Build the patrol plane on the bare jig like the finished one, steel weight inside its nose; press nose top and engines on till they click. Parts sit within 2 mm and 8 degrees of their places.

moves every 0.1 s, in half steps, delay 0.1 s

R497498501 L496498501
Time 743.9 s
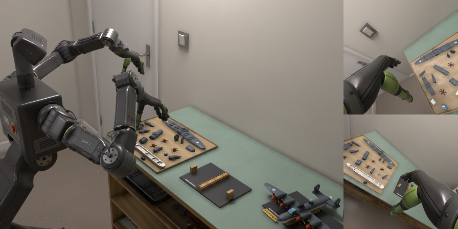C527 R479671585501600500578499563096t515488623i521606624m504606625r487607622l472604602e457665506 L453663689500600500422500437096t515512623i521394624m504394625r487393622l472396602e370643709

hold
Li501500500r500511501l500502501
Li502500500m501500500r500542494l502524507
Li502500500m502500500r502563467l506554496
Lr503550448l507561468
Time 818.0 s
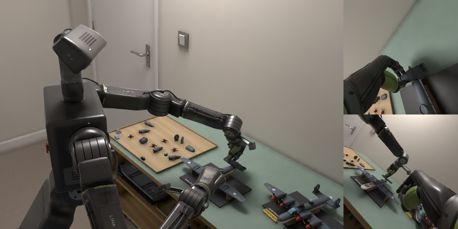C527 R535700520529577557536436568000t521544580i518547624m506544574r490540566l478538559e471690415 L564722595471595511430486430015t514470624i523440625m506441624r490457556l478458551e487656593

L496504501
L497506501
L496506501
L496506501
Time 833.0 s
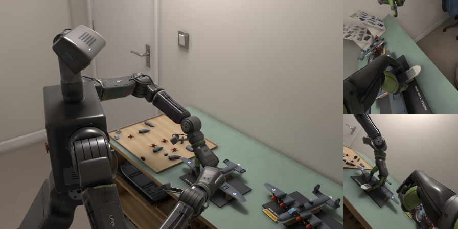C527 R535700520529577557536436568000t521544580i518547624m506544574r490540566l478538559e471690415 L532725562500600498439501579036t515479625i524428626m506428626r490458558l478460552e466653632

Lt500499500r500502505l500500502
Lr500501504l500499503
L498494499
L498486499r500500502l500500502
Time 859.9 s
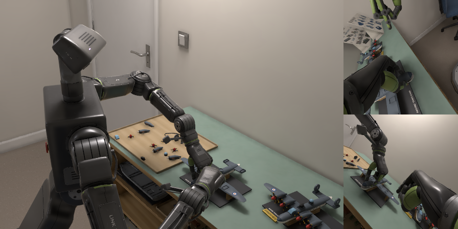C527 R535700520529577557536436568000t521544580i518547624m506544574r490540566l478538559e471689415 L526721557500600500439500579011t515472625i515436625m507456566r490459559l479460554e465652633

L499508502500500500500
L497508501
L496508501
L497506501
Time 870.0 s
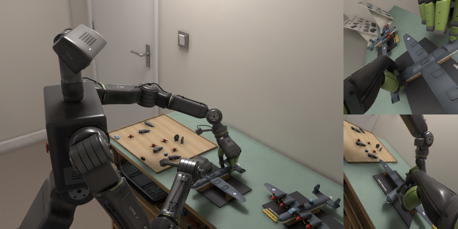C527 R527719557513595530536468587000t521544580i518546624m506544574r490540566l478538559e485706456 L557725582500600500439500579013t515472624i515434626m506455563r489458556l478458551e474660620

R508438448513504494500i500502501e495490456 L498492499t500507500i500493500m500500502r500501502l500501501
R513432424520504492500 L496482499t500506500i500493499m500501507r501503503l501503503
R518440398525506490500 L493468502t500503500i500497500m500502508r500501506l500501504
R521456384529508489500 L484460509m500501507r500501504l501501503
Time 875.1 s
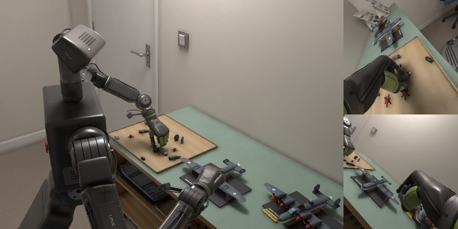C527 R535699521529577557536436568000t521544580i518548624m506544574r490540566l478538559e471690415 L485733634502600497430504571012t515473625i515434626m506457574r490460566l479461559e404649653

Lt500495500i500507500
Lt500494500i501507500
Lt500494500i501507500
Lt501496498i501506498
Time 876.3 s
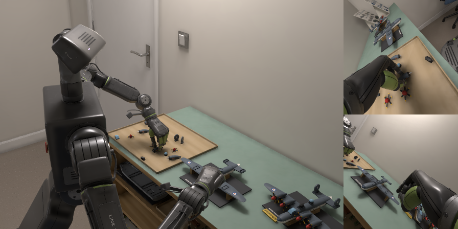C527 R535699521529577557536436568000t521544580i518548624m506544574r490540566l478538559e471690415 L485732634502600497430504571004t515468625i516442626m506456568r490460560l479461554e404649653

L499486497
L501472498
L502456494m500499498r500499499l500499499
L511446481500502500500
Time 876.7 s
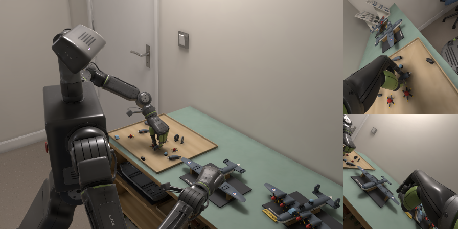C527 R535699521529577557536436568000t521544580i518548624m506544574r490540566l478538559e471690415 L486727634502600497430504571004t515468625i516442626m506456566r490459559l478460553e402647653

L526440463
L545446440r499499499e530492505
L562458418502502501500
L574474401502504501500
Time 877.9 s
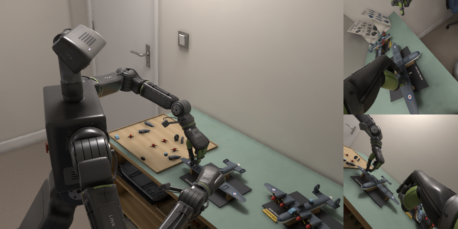C527 R535700520529577557536436568000t521544580i518548624m506544574r490540566l478538559e471690415 L527715579501600500435501576005t515468625i516442626m506455565r489458557l478459552e449652644

L579498395501504498500e598508419
L574498401501504498500e586508414
L565498415
L547496436501502498500
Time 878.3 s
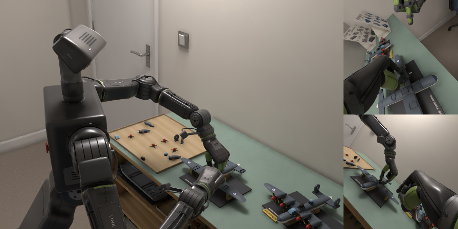C527 R535700520529577557536436568000t521544580i518548624m506544574r490540566l478538559e471690415 L545715554501600500437500578005t515468625i516442626m506455565r489458557l478459552e474654622

L529500462
L515504482
L504510495
L498512499
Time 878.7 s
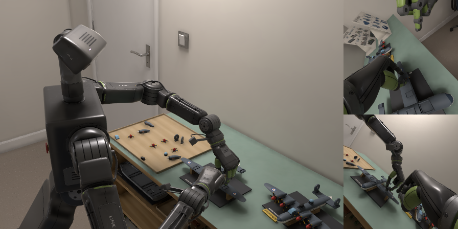C527 R535700520529577557536436568000t521544580i518548624m506544574r490540566l478538559e471690415 L550717548501600501438500578005t515468625i516442626m506455565r489458557l478459552e478655616

L497510503
L497506501
hold
hold
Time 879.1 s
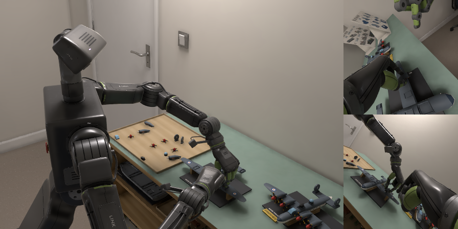C527 R535700520529577557536436568000t521544580i518548624m506544574r490540566l478538559e471690415 L550719548502600501437500578005t515468625i516442626m506455565r489458557l478459552e478657616

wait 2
L497496503
L496496505
hold
L497498503
hold
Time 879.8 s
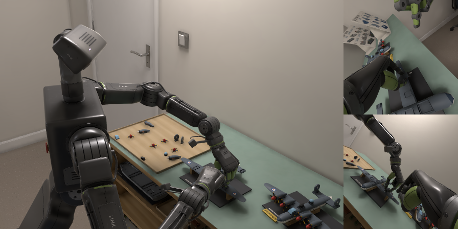C527 R535700520529577557536436568000t521544580i518548624m506544574r490540566l478538559e471690415 L550718549502600501437501578005t515468625i516442626m506455565r489458557l478459552e478656616

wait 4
L497500501498500499500
L497504501494500498500
L497506501494500498500
L497504501496500499500
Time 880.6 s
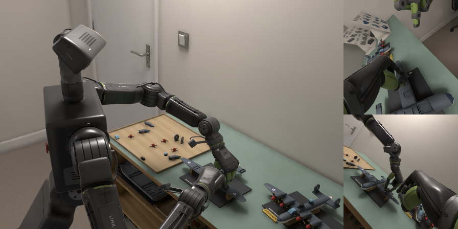C527 R535700520529577557536436568000t521544580i518548624m506544574r490540566l478538559e471690415 L550719549502600498437503578005t515468625i516442626m506455565r489458557l478459552e477658617

L497506501
L497508501
hold
hold
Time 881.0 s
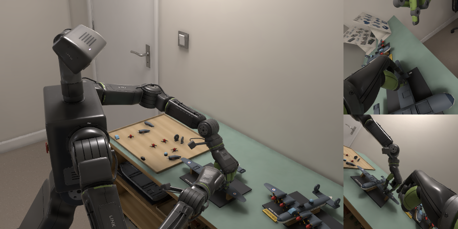C527 R535700520529577557536436568000t521544580i518548624m506544574r490540566l478538559e471690415 L550721549502600497437504578005t515468625i516442626m506455565r489458557l478459552e476659617

hold
hold
hold
Lt501495499i501505499
Lt499500500i500501500
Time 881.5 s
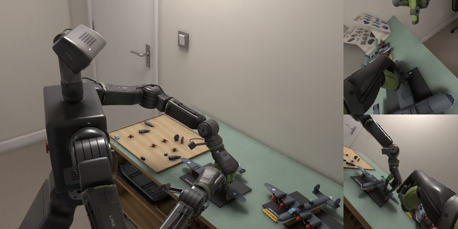C527 R535700520529577557536436568000t521544580i518548624m506544574r490540566l478538559e471690415 L550721549503600497437504578005t515468625i516442626m506455565r489458557l478459552e476659617

L497496501t500502500i500498500
L499492504t500504500i499496500
L504484508t500506499i499492499m500500502r500500502l500500502
L510476512t500504499m500501505l500500503
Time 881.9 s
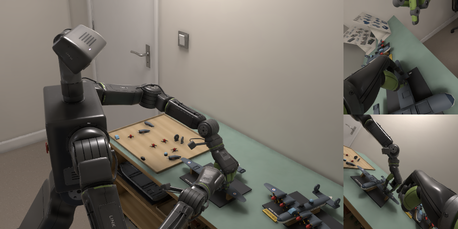C527 R535700520529577557536436568000t521544580i518548624m506544574r490540566l478538559e471690415 L550720549503600497438504578009t515471625i515439626m506455565r490458557l478459552e476659617

L512480515t500501499i500497499m500500504r500501506l500501503
L510488514t500498500m500501506l500500503
L507494511m500501504r500500503
Lm500501504r500500502l501500502
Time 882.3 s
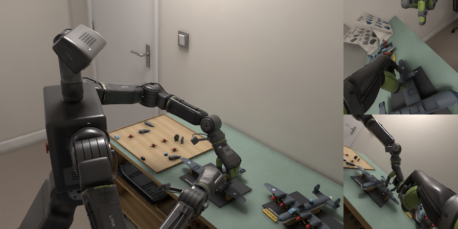C527 R535700520529577557536436568000t521544580i518548624m506544574r490540566l478538559e471690415 L553717552503600497437504578013t515473624i515434625m507456571r490459563l478460556e477658617

Lr500500502
Li500501500
Lm500499501l500501501
Lr500501501
Lt500494500i500505500l501501502
hold
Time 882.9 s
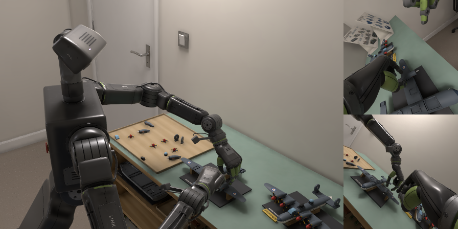C527 R535700520529577557536436568000t521544580i518548624m506544574r490540566l478538559e471690415 L553717552503600497438504578011t515472625i515435625m507456574r490460566l478461559e477658617

Lt500494500i500505500
Lt500494500i500505500
Lt500495500i500505500
Lt500494500i501505500
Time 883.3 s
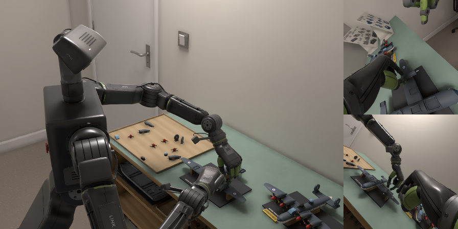C527 R535700520529577557536436568000t521544580i518548624m506544574r490540566l478538559e471690415 L553717552503600497438504578000t515463625i516442626m507456574r490460566l479461560e477658617

Lt500494500i501506500
Li501505500
Lt501494498i501506498
Lt502480492i503519492m500500498r500499498l500500498
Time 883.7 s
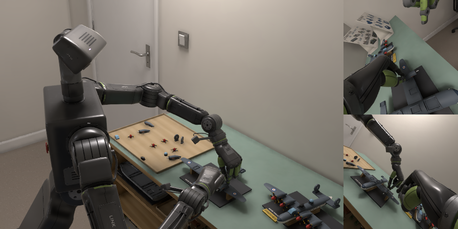C527 R535700520529577557536436568000t521544580i518548624m506544574r490540566l478538559e471690415 L553717552503600497438504578000t515459625i517447626m507456574r490460566l479461560e477658617

Lt503476489i504523489m500500497r500500497l501500497
Lt501485495i501514495m500500497
Lt501496498i499504498m500500497r500500497l501499497
L493498502t501497499i500503499m500500497r500500497l500500497
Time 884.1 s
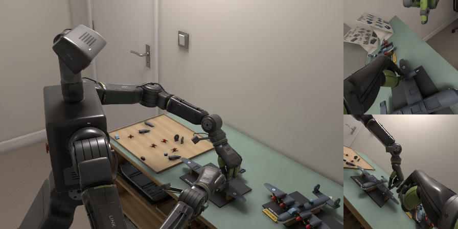C527 R535700520529577557536436568000t521544580i518548624m506544574r490540566l478538559e471690415 L553717552503600497438504578000t514457624i516447626m507456571r490460563l479461557e477658617

L489500502t501497498m500500497r500500497
L488500504m500500497r500499498l500499498
L492500504m500500499l500499500
L497502503
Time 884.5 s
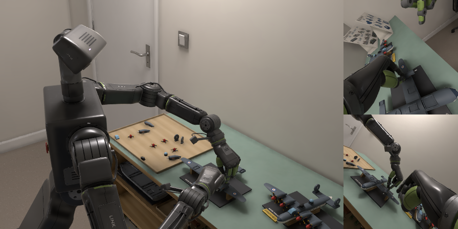C527 R535700520529577557536436568000t521544580i518548624m506544574r490540566l478538559e471690415 L551717553503600497438504578000t514458624i517447626m507456567r490459560l479460554e476658618

L497502501i501503499
L497508501e503498497
L496516501
L495524502t501496499
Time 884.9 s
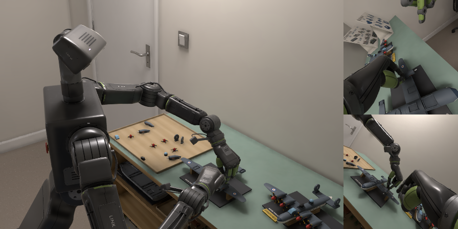C527 R535700520529577557536436568000t521544580i518548624m506544574r490540566l478538559e471690415 L552718553503600497437505578000t514458624i517448625m507456567r490459560l478460554e476658618

L492532504
L490536505t501496498
L490538505
L490530505i500499500
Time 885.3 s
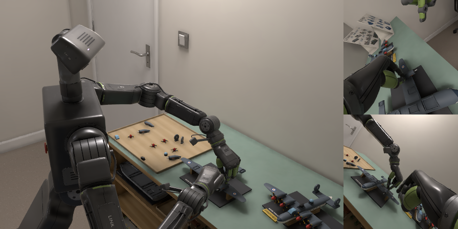C527 R534699520530577557535436568000t521544580i518548624m506544574r490540566l478538559e471690415 L552718552505600495437507578000t514460624i518450625m507456567r490459560l478460554e476659618

L490518505t501495498
L490506503
L493492502t501496499
L494488500
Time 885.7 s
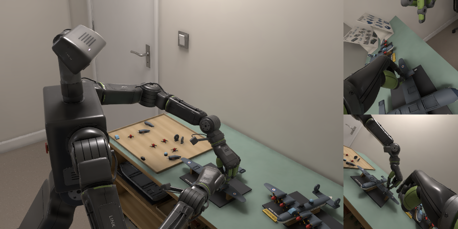C527 R535700520529577557536436568000t521544580i518548624m506544574r490540566l478538559e471690415 L552718553503600497437504578000t514458623i517447625m507456568r490459560l478460554e476658618

L496488501
hold
hold
hold
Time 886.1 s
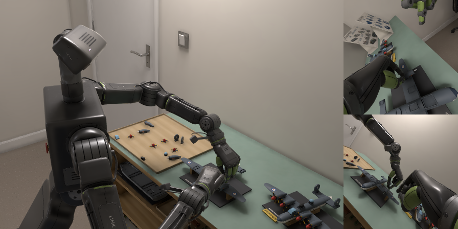C527 R535700520529577557536436568000t521544580i518548624m506544574r490540566l478538559e471690415 L552717553503600497438504578000t514458623i517447625m507456568r490459560l478460554e476657618

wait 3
L498492499t501499500i501501500m500500501r500500501
L498488499t500507501i499493501m500500503r500500502l500500502
L497484501t501516501i499486501m500500505r500502503l500500503
L497484503t501517500i498484500m500500505r500502503
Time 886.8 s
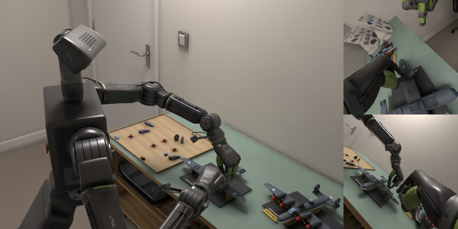C527 R535700520529577557536436568000t521544580i518548624m506544574r490540566l478538559e471690415 L552716552503600497438504578000t514462624i517443626m507456570r490459561l478460556e476656618

L497482501t500512500i498490500r500501503
L495482502t500505500i499496499l500500501
L490486511500502500500t500501500l500500501
L481494523500504500500r500499501
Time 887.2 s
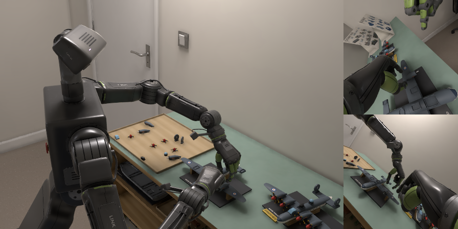C527 R535700520529577557536436568000t521544580i518548624m506544574r490540566l478538559e471690415 L551712553503600497438504578018t515476624i515431626m507456574r490461565l478460558e476655620

L465498543500506500500t500499500i499500500r500499501
L451498563500510500500l501501501e457496553
L436498583499512502500e440496565
L426498597499514502500e429500568
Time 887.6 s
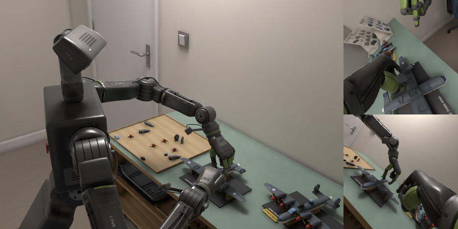C527 R535699520529577557536436568000t521544580i518548624m506544574r490540566l478538559e471690415 L544712563503600497442504582017t515475624i515431626m507456574r490460566l479460559e467654631

L423500602499516502500m499500501e421502565
L423498602500516500500
L423500602502516501500
L423502600501516503500
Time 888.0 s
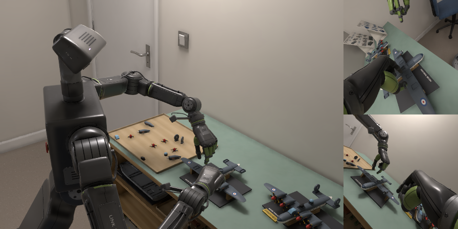C527 R535700520529577557536436568000t521544580i518548624m506544574r490540566l478538559e471690415 L528712585502600497452503588017t515475624i515431626m506456574r490460566l479461559e448654644

L423510600499518502500
L424520598499516502500t500499500e428498527
L431534590501514503500e442496519
L443544575502512501500
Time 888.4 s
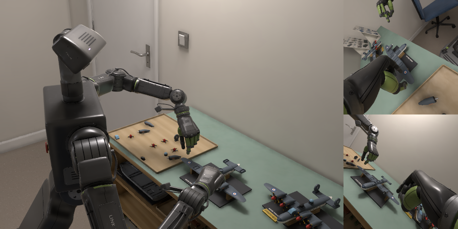C527 R535699521529577557535436568000t521544580i518548624m506544574r490540566l478538559e471690415 L512715607502600497462503593016t515475624i515431626m506456574r490460566l479461559e432654650

L459546555502510501500
L472538535
L486528516
L494516504500502500500
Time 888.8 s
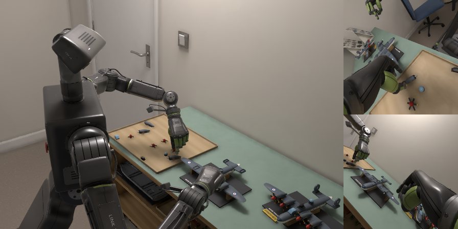C527 R535699521529577557536436568000t521544580i518548624m506544574r490540566l478538559e471690415 L504724617501600498468503595016t515474624i515431626m506456574r490460566l479461559e428656651

hold
hold
hold
hold
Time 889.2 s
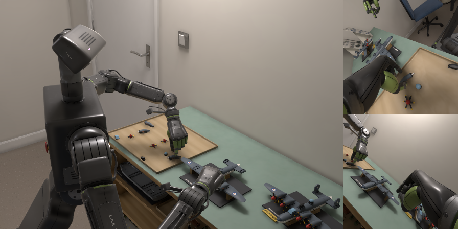C527 R535699521529577557536436568000t521544580i518548624m506544574r490540566l478538559e471690415 L504726618501600498469503595016t515474624i515431626m506456574r490460566l479461559e428657651

hold
L501498496
hold
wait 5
L499502497
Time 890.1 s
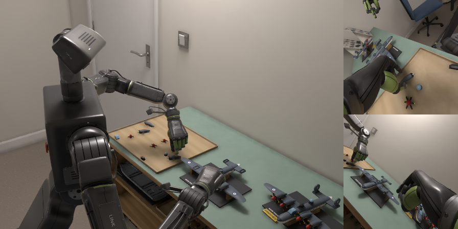C527 R535699521529577557536436568000t521544580i518548624m506544574r490540566l478538559e471690415 L504726617501600498469503595016t515474624i515431626m506456574r490460566l479461559e428657651

L498506499
L498512499
L498516499498498499500
L496520499
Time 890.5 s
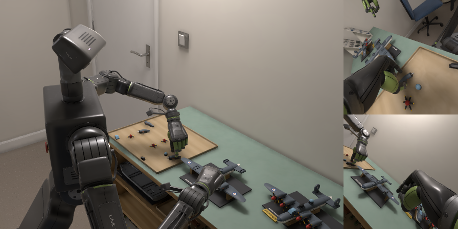C527 R535699521529577557536436568000t521544580i518548624m506544574r490540566l478538559e471690415 L504729617501600497468503595016t515474624i515431626m506456574r490460566l479461559e429658650

L498520499500500500500
L499514497
L499508497
hold
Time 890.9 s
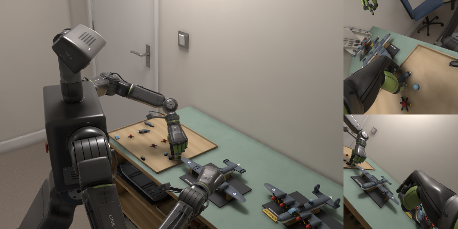C527 R535699521529577557536436568000t521544580i518548624m506544574r490540566l478538559e471690415 L504732617501600497468503595016t515474624i515431626m506456574r490460566l479461559e429660650

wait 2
Lt500496500i500505500
hold
Li500505500
Lt500497500i501505500
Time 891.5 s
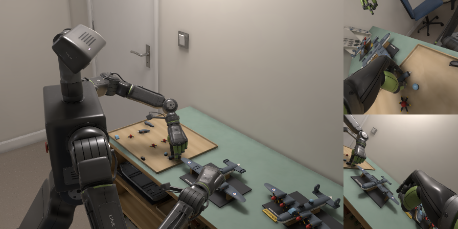C527 R535699521529577557536436568000t521544580i518548624m506544574r490540566l478538559e471690415 L504733617501600497468503595012t515471624i515434626m506456574r490460566l479461559e429660650

Lt500497500i501505500
Lt500497500i501505500
Lt500497500i500505500
Lt500501500i500502499
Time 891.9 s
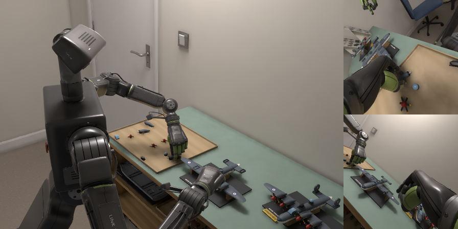C527 R535699521529577557536436568000t521544580i518548624m506544574r490540566l478538559e471690415 L504733617501600497468503595006t515468624i516439626m506456574r490460566l479461559e429660650

Lt500496499i500506498m500500498r500500499l500500499
Lt501493498i501507497m501500497r500500497l500500497
Lt501492498
Lm500500497r500500497
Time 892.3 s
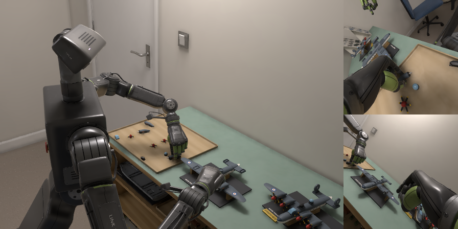C527 R535700521529577557536436568000t521544580i518548624m506544574r490540566l478538559e471690415 L504733617501600497468503595005t515469624i516442625m506456572r490460564l479461557e429660650

Lm500500497r500500497l501499498
Lm500500497l501499498
Lm500500497r500500497l500499498
L498494499
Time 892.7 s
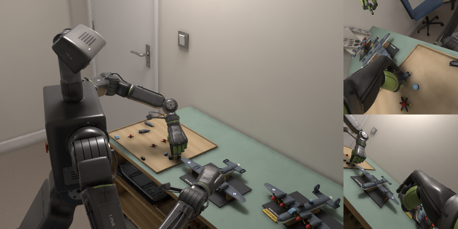C527 R535699521529577557536436568000t521544580i518548624m506544574r490540566l478538559e471690415 L504733617501600497468503595005t515468624i516441625m507456569r490460561l479460555e429660650

L498486499m500500497r500499498l500500498
L501472498
L502456494500498500500
L511442481500496500500m500500498r499499499l500499499
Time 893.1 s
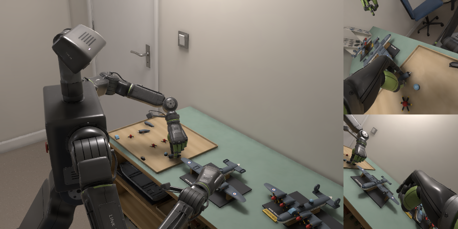C527 R535699521529577557536436568000t521544580i518548624m506544574r490540566l478538559e471690415 L504729617501600497468503595005t515468624i516441625m507456566r490459559l479460553e428658650

L524434462500494500500
L540440436500490500500e536480496
L555454414500486500500e555484488
L567472399502484501500
